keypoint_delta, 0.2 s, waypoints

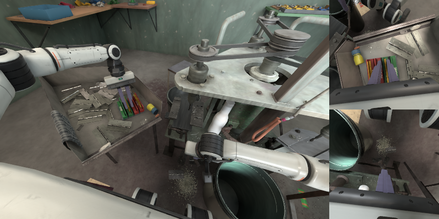R 153 576 210, 6 97 23, -96 0 26, 0. L -192 448 435, 12 96 -25, -88 -2 -48, 19. Head 15 48. Camera 1080, 0 74 67, 100 0 0

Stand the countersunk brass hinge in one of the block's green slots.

R500500500504500499496500501 L499497500500500500500500500
